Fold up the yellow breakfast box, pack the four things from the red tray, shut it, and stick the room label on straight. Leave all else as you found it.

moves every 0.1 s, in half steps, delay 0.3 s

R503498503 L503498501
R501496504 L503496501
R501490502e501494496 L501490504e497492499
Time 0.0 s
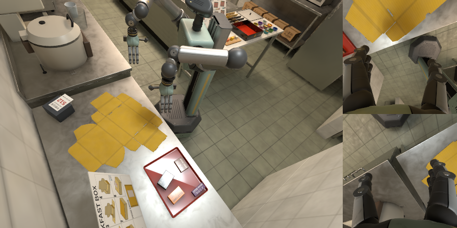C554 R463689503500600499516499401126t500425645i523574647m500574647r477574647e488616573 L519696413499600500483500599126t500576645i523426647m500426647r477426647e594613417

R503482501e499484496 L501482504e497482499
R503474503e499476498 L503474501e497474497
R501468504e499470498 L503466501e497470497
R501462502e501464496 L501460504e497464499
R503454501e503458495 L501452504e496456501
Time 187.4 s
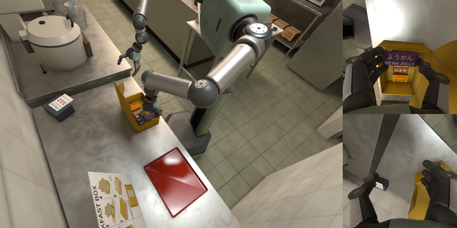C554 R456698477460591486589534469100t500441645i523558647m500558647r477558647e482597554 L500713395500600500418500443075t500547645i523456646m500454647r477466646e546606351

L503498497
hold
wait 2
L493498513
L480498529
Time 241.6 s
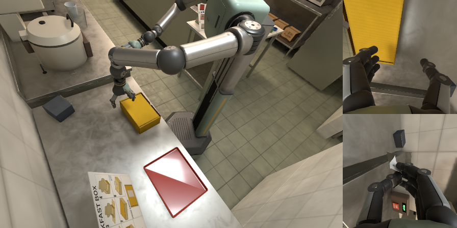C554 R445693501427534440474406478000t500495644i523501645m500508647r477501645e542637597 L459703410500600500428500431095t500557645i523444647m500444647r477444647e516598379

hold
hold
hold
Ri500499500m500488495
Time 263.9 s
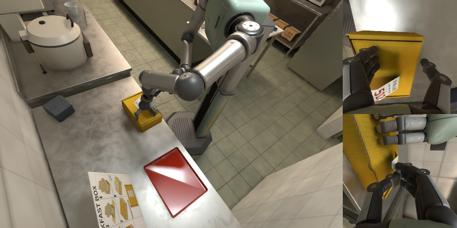C554 R496711433425534443473406479000t500493644i523499644m500506647r477502646e558672548 L492720400492600494421490440096t500558645i523444647m500444647r477445646e534605356

R497488497m500489495 Lm500500501
R497488497 Lm500501500
R497492499 Lr500497500
R500494500
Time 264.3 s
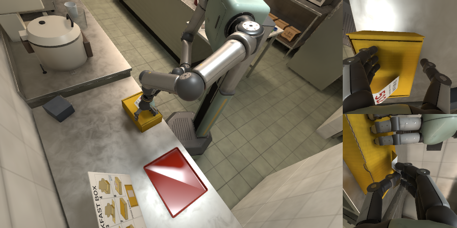C554 R495708433425534443473406479000t500493644i523499644m500506647r477502646e557672548 L492720400492600494421490440097t500558645i523444647m500443647r477445647e534605356

R501496502
hold
Lr500497499
hold
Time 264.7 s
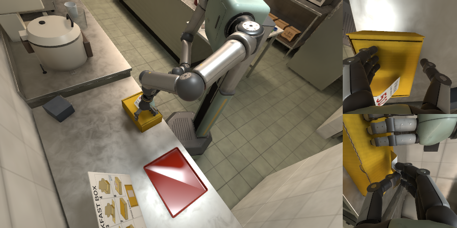C554 R494707432425534443473406479000t500493644i523499644m500506647r477502646e556672547 L492720400492600495421490440096t500557645i523444647m500444647r477445647e534605356

hold
hold
R500494500 Lr500499500
R497488497 Lr500501500
R490484488e482496491 Lr500502500
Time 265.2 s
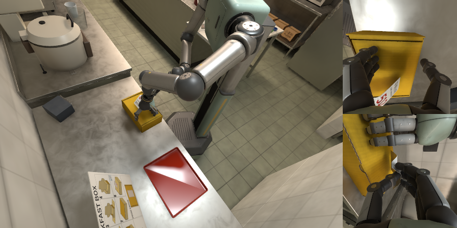C554 R494707432425534443473406479000t500493644i523499644m500506647r477502646e556672547 L492720400492600494421490440096t500558645i523444647m500444647r477443646e534605356

R486486481
R484494482
R487504485t500506498m500488494r500500501
R493514492
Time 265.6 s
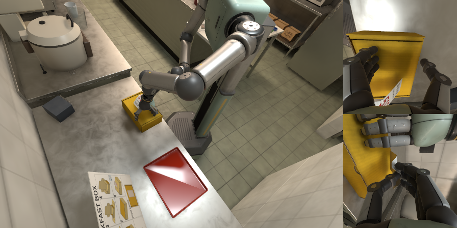C554 R493705430425534443473406479000t500493644i523499644m500506647r477502646e555671546 L492720400492600494421490440095t500557645i523444647m500444646r477443646e534605356

R502520499
R508522506t500507497r500498499
R511524507
R509524508
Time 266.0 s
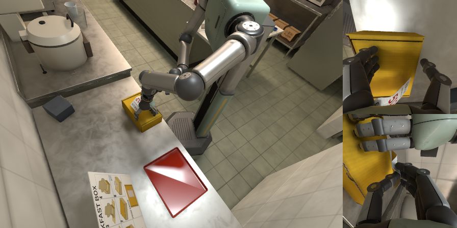C554 R490706427425534443473406479000t500492645i523499644m500506646r477502647e553671542 L492720400492600494421490440096t500557645i523444647m500444646r477444646e534605356

R509520508
R506514506
R506508505
R503504503
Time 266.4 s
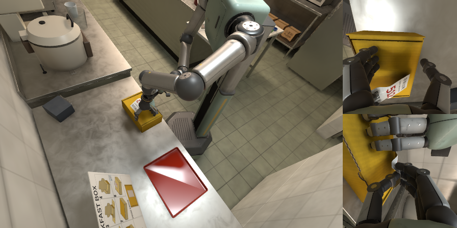C554 R492712428425534443473406479000t500492645i523499644m500506646r477502646e555672542 L492720400492600494421490440096t500557645i523444647m500444646r477444646e534605356

hold
hold
hold
Lm500500501
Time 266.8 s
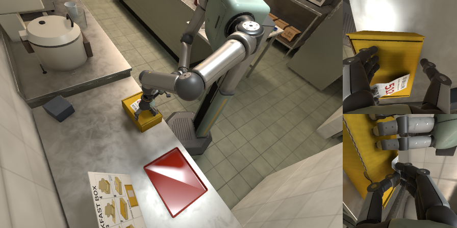C554 R492714429425534443473406479000t500492645i523499644m500506646r477502646e556672542 L492720400492600494421490440096t500557645i523444647m500444646r477444646e534605356

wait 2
L503496501
L502486499499498503500m500499500
L495468497e499480496
R503498501 L486454494500498500500e494470500
L469448487500498500500
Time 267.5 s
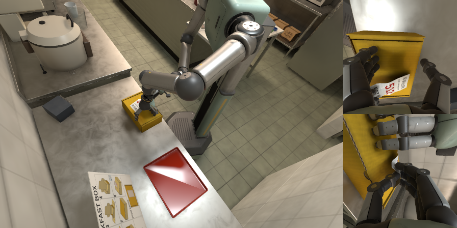C554 R492714429425534443473406479000t500492645i523499644m500506646r477502646e556672542 L492720400492600494421490440096t500558645i523444647m500444647r477444646e534605356

L450448482
L439456492m500501500
L429466508
L425484530
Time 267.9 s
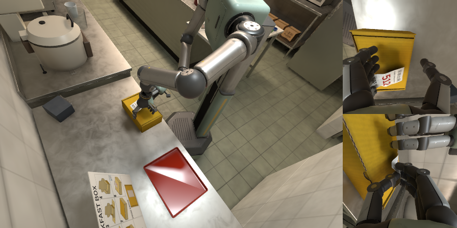C554 R492714428425534443473406479000t500492645i523499644m500506646r477502646e556672542 L488712398492599494422490439096t500558645i523444647m500443647r477444646e534599355

L424494545
L428498550
L431498547
L451500536
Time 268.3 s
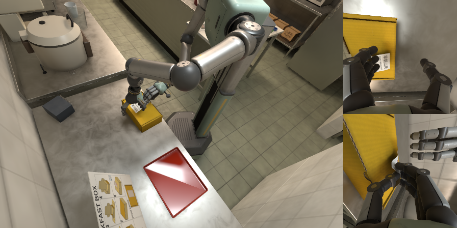C554 R492714428425534443473406479000t500492645i523499644m500506646r477502646e556672542 L475705398492599494422490438096t500558645i523444647m500444647r477444646e527596362

L471500522
L487498511
hold
hold
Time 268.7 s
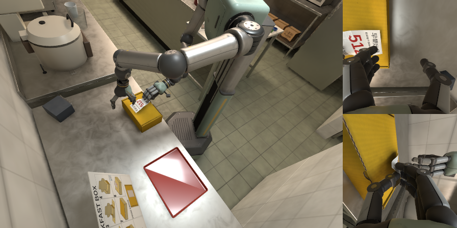C554 R492714429425534443473406479000t500492645i523499644m500506646r477502646e556672542 L458705408492600494422490439096t500558645i523444647m500444647r477444646e518599376

hold
hold
L506504498
R499498503 L512510492
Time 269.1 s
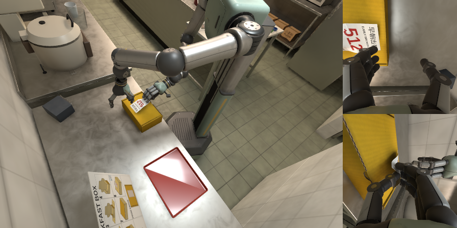C554 R492714428425534443473406479000t500492645i523499644m500506646r477502646e556672542 L456705409492599494422490439096t500558645i523444647m500444647r477444646e517599378

R497498503 L521520485
R497498503 L524526482
R499498503 L522522483
R499498503 L515514489500498500500
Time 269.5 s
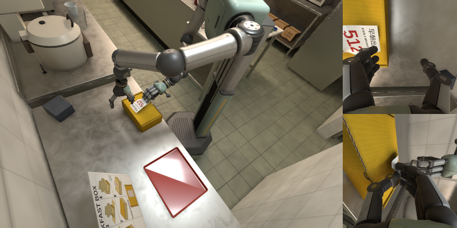C554 R492714429425534443473406479000t500492645i523499644m500506646r477502646e556672542 L457707408492599494422490439096t500558645i523444647m500444647r477444646e517599377

L509506495
hold
hold
hold
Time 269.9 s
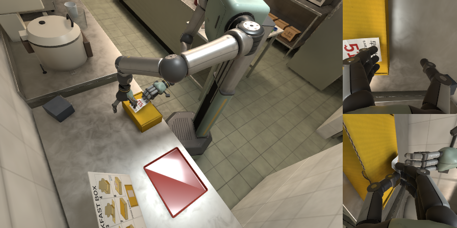C554 R491714429425534443473406479000t500492645i523499644m500506646r477502646e556672543 L461712405492599494422490438096t500558645i523444647m500444647r477444646e520602374

hold
L501504502e493498511
L501514504
L501524504
L501532502
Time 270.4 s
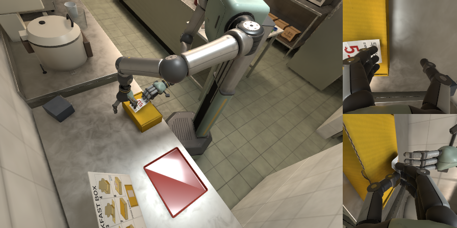C554 R491714429425534443473406479000t500492645i523499644m500506646r477502646e556672543 L462712404492599494422490438096t500558645i523444647m500444647r477444646e520602373

L503530501
R500498500 L503526503
L503518501
L503516501
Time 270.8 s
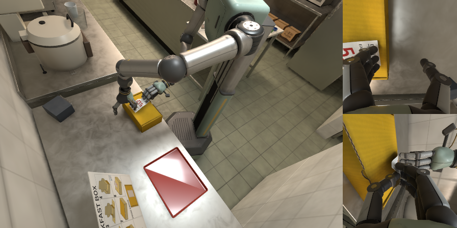C554 R491714429425534443473406479000t500492645i523499644m500506646r477502646e556672543 L461717405492599494422490438096t500558645i523444647m500444647r477444646e519604376

L503516501r500501501
Li500501500
hold
Lm500502501
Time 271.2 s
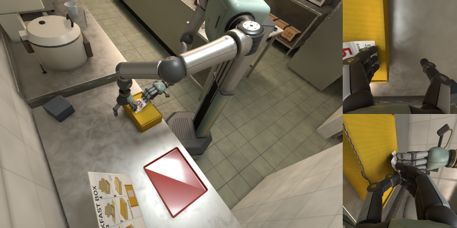C554 R491714429425534443473406479000t500492645i523499644m500505646r477502646e555672542 L461720405493600495422491438097t500558645i523443646m500443646r477443646e519606377

hold
Li500501501m500503501
R501498502 Lr500502501
hold
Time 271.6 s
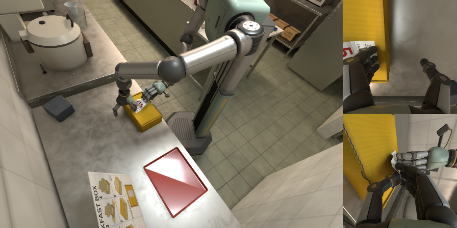C554 R491714429425535443473406479000t500492645i523499644m500505646r477502646e555672542 L461720405494600496422493438097t500557645i523443646m500443646r477443646e519606377

Lm500503501
Li500501501
Rt500507497m500490495 Lm500503501r500501501
Rt500503499m500496498r500499500
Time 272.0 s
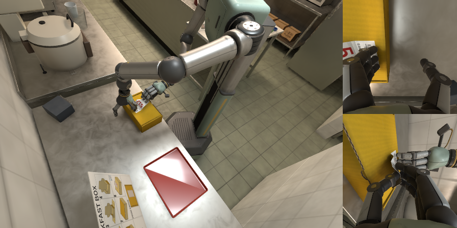C554 R490714429425535443473406479000t500492645i523499644m500505646r477502646e555672542 L461720405494600496422493438096t500557645i523444646m500443646r477444646e519606377

R505494503t500499500m500501500r500501500
Ri500501500
R504496501i500502500m500501500r500501500
Rt500500499m500501500r500502500 Li500501500m500504501
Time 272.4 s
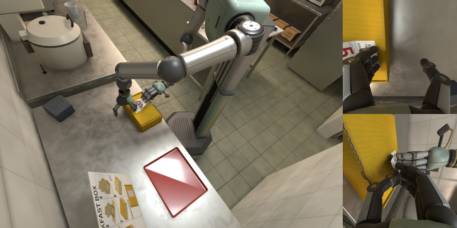C554 R490714429425534443473406479000t500491645i523499644m500506646r477503647e555672542 L461720405494600496422493438096t500558645i523444647m500443647r477444647e519606377

Rt500499499i500503500m500503500r500503500 Lr500501501
Rt500495499i500508501m500506500r500507500
Rt500491499i500513502m500509500r500511500
Rt500491498i500513502m500508500r500510500
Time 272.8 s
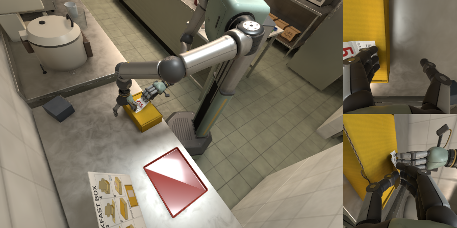C554 R491714429425534443473406479001t500488646i523501644m500507646r477504647e555672542 L461720405494600496422493438096t500558645i523444647m500444647r477444647e519606377

Rt500492498r500507500
hold
Ri500502500r500502500
Rt500499500
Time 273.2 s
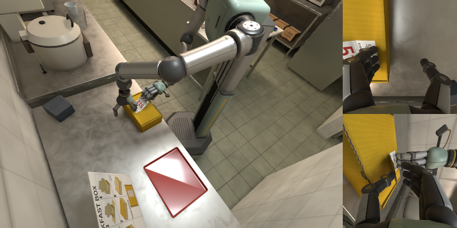C554 R491713429425534443473406479018t500480645i523513646m500515646r477514646e555672542 L461720405494600496422493438096t500558645i523444647m500444647r477444647e519606377

Rt500501500i500501500
Rt500502501
R501498502
Rt500503501
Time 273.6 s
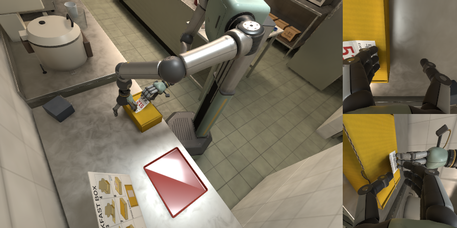C554 R491713429425534443473406479023t500476644i523516646m500516646r477517646e555672542 L461720405494600496422493438096t500558645i523444647m500444647r477444647e519606377

hold
R503500503t500503500
R506500506t500502500
R514498512t500503500
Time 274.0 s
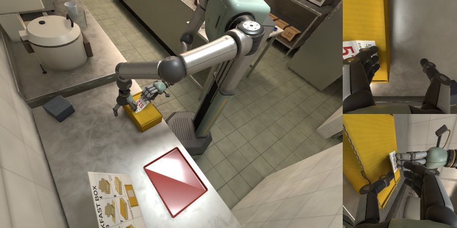C554 R491713429425534443473406479021t500478645i523517646m500516646r477517646e555672542 L461720405494600496422493438096t500558645i523444647m500444647r477444647e519606377

R521498519
R532496530t500505499 Li500501501
R543492543t500506498 Lm500506501
R548488558 Lm500503500r500504501
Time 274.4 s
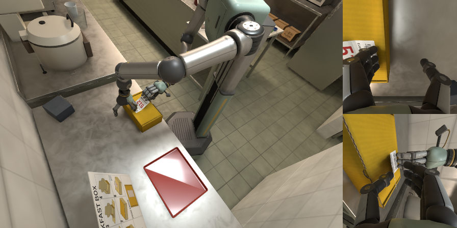C554 R492713430425534443473406479022t500477646i523517646m500516646r477517646e556672543 L461720405494600496422493438097t500558645i523444646m500443647r477443647e519606377

R544486568 Lm500503500
R532482576e510482572 Li500499500r500503500
R520478578e500474575
R511482562 Lm500501500
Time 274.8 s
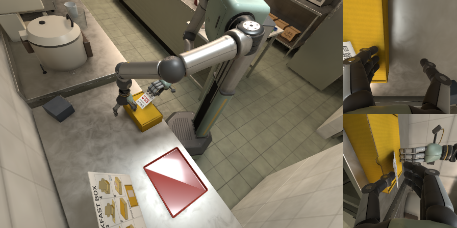C554 R501712440426534443473406479017t500482645i523517646m500517646r477517646e561672552 L461720405494600496422492438095t500558645i523445647m500445647r477443647e519607377

R506488540t500499500 Lr500504500
R502494520 Lm500500501
R500498506
Rt500499500 Lm500499501r500503501
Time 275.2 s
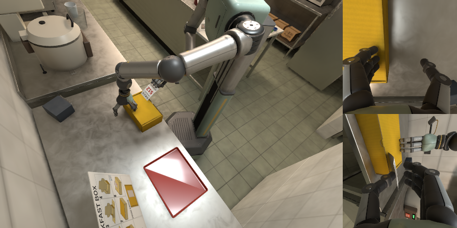C554 R506708455426534443473406479016t500482644i523517646m500517646r477517646e562667568 L461720405494600495422492438094t500558645i523445647m500446646r477443646e518607378

Rt500498500 Li500499500
Li500499500
hold
Lm500499500
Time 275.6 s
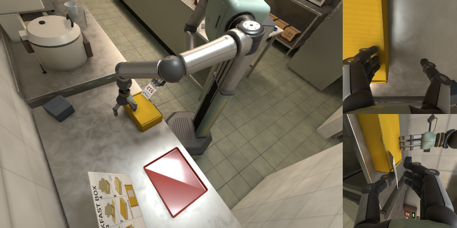C554 R506707457426534443473406479018t500481645i523517646m500517646r477517646e563666570 L461720405494600495422492438095t500558645i523444647m500445647r477445646e518607378

hold
Rt500500501
Lr500501501
Lm500498501
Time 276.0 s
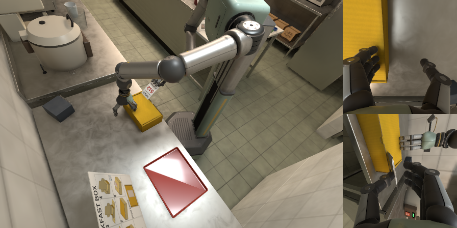C554 R506707457425534443473406479019t500480645i523517646m500517646r477517646e563666570 L461720405493600496422492438095t500558645i523444646m500445646r477445647e519607378

R499500498
hold
R500500500
Lm500498500
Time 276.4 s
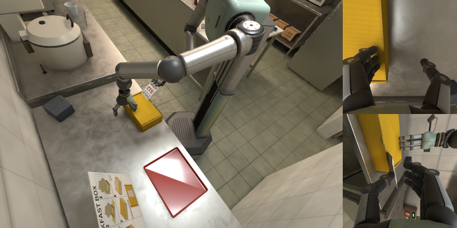C554 R506707457425534443473406479019t500479645i523517646m500517646r477517646e563666570 L461720405493600496422492438095t500558645i523444646m500445647r477444647e519606377

Rt500501499 Li500501500
hold
Rt500501499i500498500m500498500r500498500 L506512500
Ri500495500m500496500r500495500 L506506500495500504500r500501500
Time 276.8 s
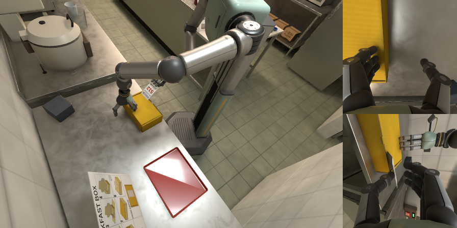C554 R506707456425534443473406479019t500480646i523517646m500517646r477517646e563666570 L461720405493600496422492438095t500558645i523443646m500445647r477444647e519606377

L506498500m500497500
Ri500495500m500496500r500495500 L509486501
Ri500495500m500496500r500495500 L507470502
Rt500499500i500495500m500496500r500495500 L500458506m500501500r500499500
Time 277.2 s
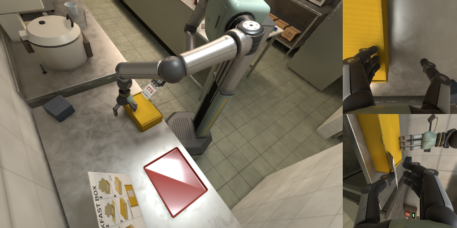C554 R505707456425534443473406479016t500481645i523514647m500514646r477514647e563666570 L461720405493600495422492438095t500558645i523444646m500445647r477445647e519606377

Ri500495500m500496500r500495500 L492454513498502501500
Ri500495500m500496500r500495500 L484454517
Rm500495500r500496500 L479458521
Ri500499500m500501500r500499500 L482468516
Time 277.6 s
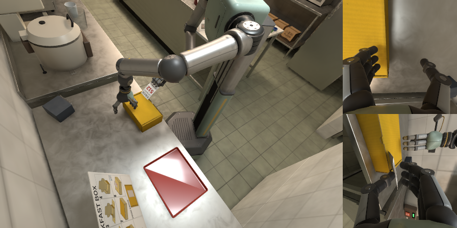C554 R505707456425534443473406479012t500480645i523508647m500510646r477509647e563666570 L461713406492599494422490438097t500558645i523444646m500443647r477445647e519603375

R502494499t500504499i500499499m500500499r500499499 L490480509
R501486496t500507498i500498499m500499499r500498499
R496478489t500508497i500497498m500497498r500497498
R490472474500498500500t500507498i500497499m500497499r500497499
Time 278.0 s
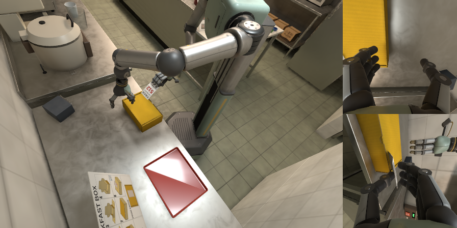C554 R505707456426534443473406479009t500480645i523505647m500507646r477505647e563666570 L457706409492599493422490439096t500558645i523444646m500443647r477444647e517599378

R482472457m500497499
R476484443m500498500
R472494431t500502500i500498500m500498500r500498500
R469498428e472516431
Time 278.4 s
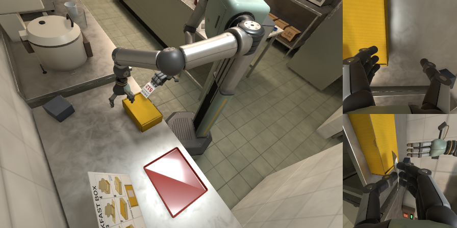C554 R504703453426534442473406479000t500487642i523502645m500505645r477503645e562666568 L457705410492599493422490439096t500558645i523444646m500443647r477444647e517598378

R468502430t500502500m500497500e470510432
R464508440t500503499i500498499m500497499r500498499e475506439
R466516450m500496499
R478522469
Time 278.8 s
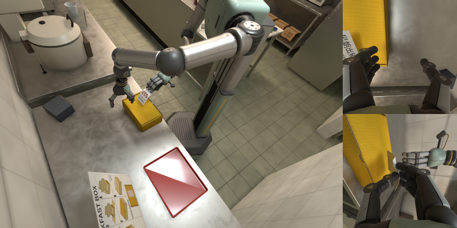C554 R496701437426534442473406479000t500488643i523500645m500504645r477501645e557670555 L457705410492599493422490439096t500558645i523444646m500443647r477444647e517599378

R492524488i500499500
R503526501
R509526508
R511528509
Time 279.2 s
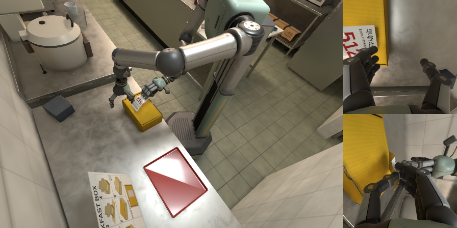C554 R490706428426534442473406479000t500489643i523499644m500504646r477500645e554671544 L457705410492599494422490439096t500558645i523444646m500443647r477444647e517599378

R511524507
R508516506
R506508505
hold
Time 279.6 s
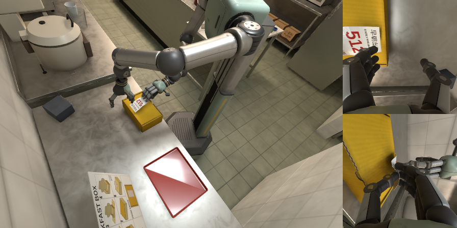C554 R491712429426535442473406479000t500489643i523499645m500504646r477500645e555672543 L457705410492599493422490439096t500558645i523444646m500443647r477444647e517599378

hold
hold
hold
hold
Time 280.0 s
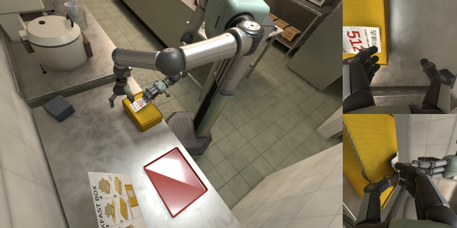C554 R492714429426535442473406479000t500489643i523498645m500504646r477500645e556672543 L457705410492599493422490439096t500558645i523444646m500443647r477444647e517599378

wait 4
R503498501 L510506499
L517518495
L524534488
R503498501m500496498 L529544485
L524544490
L514538498
